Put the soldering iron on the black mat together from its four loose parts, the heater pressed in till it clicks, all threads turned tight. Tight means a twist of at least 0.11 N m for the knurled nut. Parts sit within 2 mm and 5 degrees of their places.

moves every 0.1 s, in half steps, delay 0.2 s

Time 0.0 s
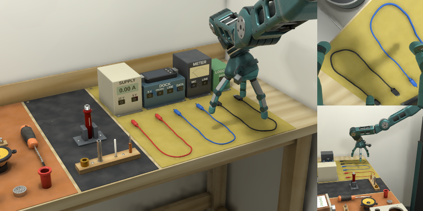C526 R558671592500600500429500571148t500416653i573542653m427542653e558595542

hold
B505500500
B519500500
B534500500
B544500500
B543500501
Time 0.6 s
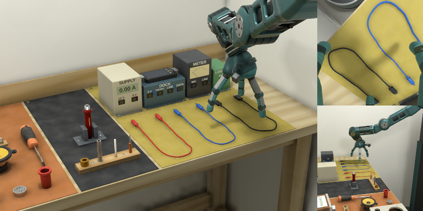C526 R555670594499600501429499571148t500416653i573542653m427542653e556595544

B533500501
B516500500
hold
hold
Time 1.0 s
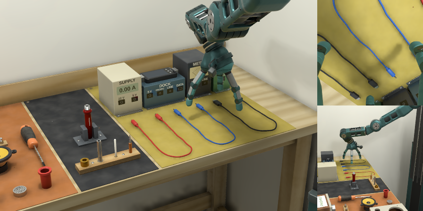C526 R542672607501600499429501570148t500416653i573542653m427542653e544595556

hold
hold
hold
hold
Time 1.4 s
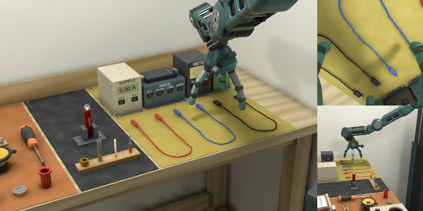C526 R544670605500600500429499571148t500416653i573542653m427542653e544595556

hold
hold
R500494498500496502500t500503500i498499500m502499500
R492492506500488502500t500508500i493496500m507496500
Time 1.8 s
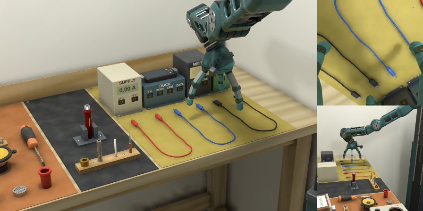C526 R543671606500600500429500570148t500416653i573542653m427542653e544595556

R480488514502478502500t500512500i490494500m510494500
R472480516502470502500t500510500i490494500m510495500
R466470514504458504500t500508500i491495500m509495500
R460462513504450504500t500505500i491495500m509495500
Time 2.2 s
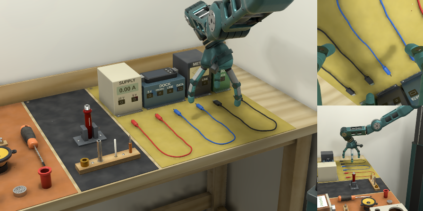C526 R541669608498600501422498562132t500426653i564537653m436537653e543596556

R454460507502444502500t500505500i491495500m509495500
R450458503502442500500t500506500i497498500m503498500
R448460495500442498500t500507500i497498500m503498500
R446458489500442498500t500503500i499500500m501500500
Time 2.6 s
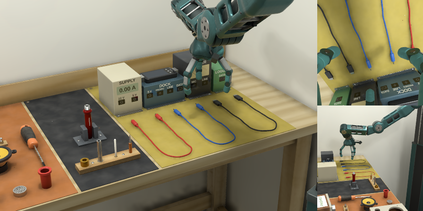C526 R532661610496600501405496530111t500433653i554531653m446531653e538599552

R444458479500442496500t500499500i494496500m506496500
R444460469500442496500t500499500i499499500m501499500
R441462459500442494500t500504500i499499500m502499500
R439464451500442494500t500504500i497498500m503498500
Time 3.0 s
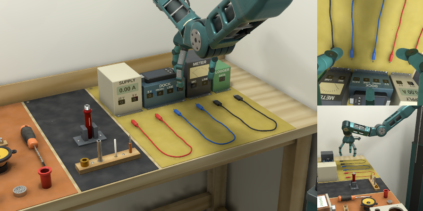C526 R521652607498600500401498488104t500437653i551529653m449529653e532603546

R435468443500442494500t500507500i492495500m508495500
R435472433498444494500t500500499i500500499m500500499
R433476423500444494500t500500499i503502500m497502500
R433480415500444496500t500499500
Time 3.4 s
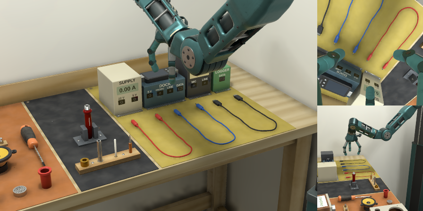C526 R508645596502600501414502449093t500442653i546527653m454527653e526610537

R433486411500448500500
R435492409498452502500
R437498409498456502500
R437500413498460502500
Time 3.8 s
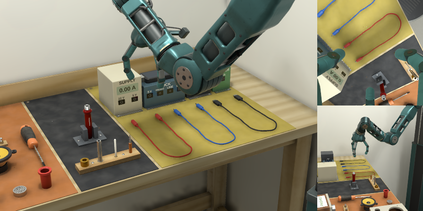C526 R494641579504600502440504420100t500442653i550529653m450529653e522616524

R443502423498468504500
R449506435496476504500
R459506449496484504500
R467506460496488502500
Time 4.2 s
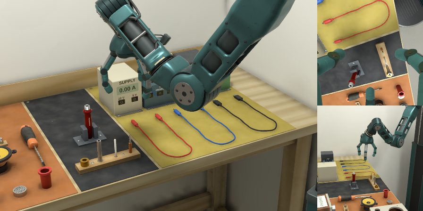C526 R481641561501600502463503407100t500442653i551529653m449529653e520620513

R478504474
R486502484498496500500
hold
R498500498
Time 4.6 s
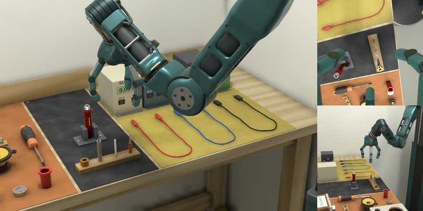C526 R475642554500600501470501405100t500442653i551529653m449529653e518620509

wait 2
R498502496500502502500t500506500i496498500m504498500
R494508490500504502500t500511500i491495500m509495500
R492522484500508500500t500512500i490494500m510494500
R490538482500514500500t500511500i490494500m510494500
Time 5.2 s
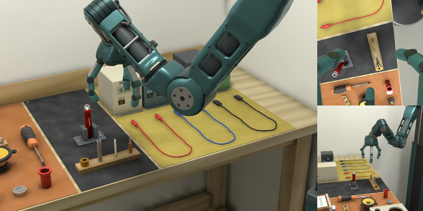C526 R475642553500600500470500404099t500443653i550529653m450529653e518620509

R490550482500518500500t500511500i490494500m510494500
R492558486500520500500t500512500i489494500m511494500
R494556490500518500500t500513500i489494500m511494500
R496550494500516500500t500513500i489493500m511494500
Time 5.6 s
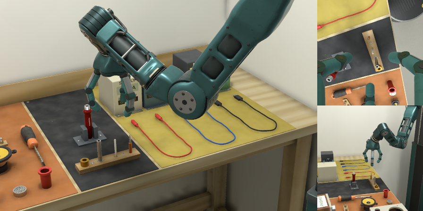C526 R473649550500600500462500407071t500457653i538522653m462522653e519621506

R498538498500512500500t500511500i489493500m511493500
R500530498500508500500t500506500i495497500m505497500
R500520500500506502500t500503499i495497499m505497499
R500512500500504502500t500505499i495497498m505497498
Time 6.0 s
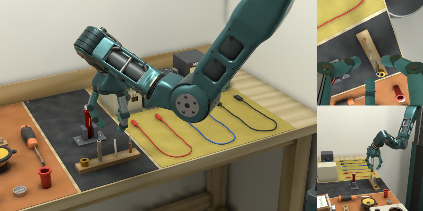C526 R472660548500600500452500412041t500473653i526515653m474515653e520622505

R500506500500502500500t500501500i498499500m503498500
Rt500502499i497498499m503498499
Rt500498501i500500501m500500501
Rt500499500
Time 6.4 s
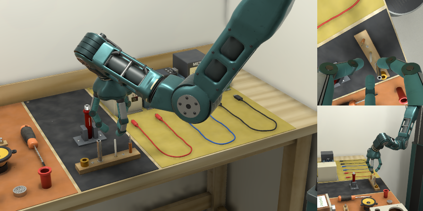C526 R472663548500600500449500414029t500478652i520511652m480511652e520623505

R500500500t500501500i499499500m501499500
R500510500t500505500i495497500m504497500
R500524500m505497500
R500536500t500504500
R500542500t500505500i495497500m505497500
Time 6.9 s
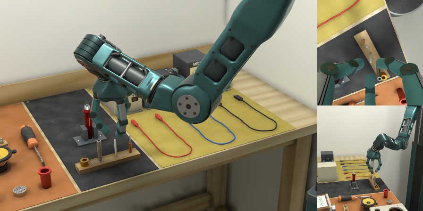C526 R471664548500600500449500414024t500480652i517510653m482510653e520623505

R500534500t500505500i495497500m505497500
R500522500t500504500i495497500m505497500
Rt500505500i495497500m505497500
Rt500505500i495497500m505497500
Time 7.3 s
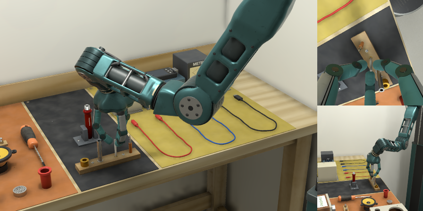C526 R471672548500600500449500414012t500486652i512507653m488507653e521623504

Rt500505500i495497499m505497499
R500500500t500505500i499499499m501499499
Rt500501500i497499499m503498499
Rt500503498i493496496m507496496
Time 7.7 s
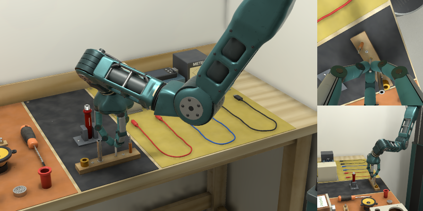C526 R471672548500600500449500414003t500491653i508505653m492505653e521623504

Rt500506496i488493494m512493494
Rt500508495i487493492m513493492
hold
hold
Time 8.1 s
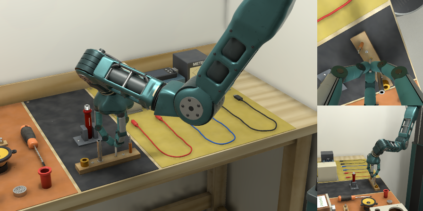C526 R471672548500600500449500414000t500492652i507504653m492504653e521623504

R500486500
R500470500
R496442506
R490420512
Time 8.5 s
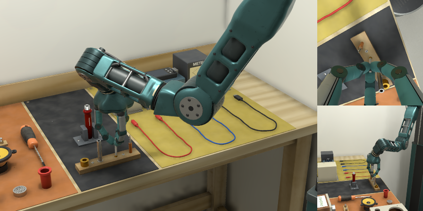C526 R471671548500600500449500414000t500492652i507504653m493504653e521623504

R478408528
R467410544
R455422563
R447438575
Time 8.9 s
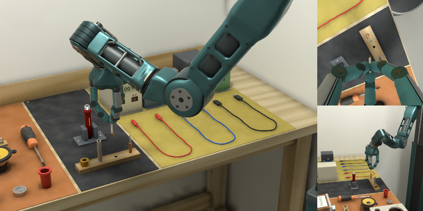C526 R468654552499600500449500414000t500492652i507504653m493504653e516620507

R445460577
R447476573
R457488561
R465498549
